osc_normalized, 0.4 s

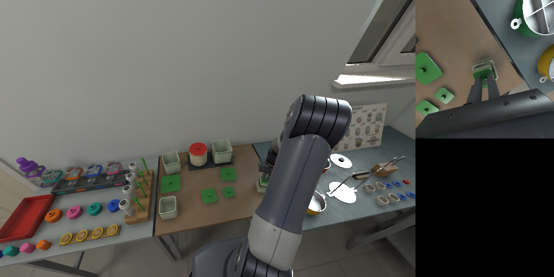R 408 -232 96, 0 0 -100, -34 -94 0, 15. Base. Camera 23 139 769, 73 -12 -67, -16 -99 0

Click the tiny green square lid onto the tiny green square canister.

[-0.005, -0.003, -0.231, 0.000, 0.000, 0.000, 0.82, 0.000, 0.000, 0.000]
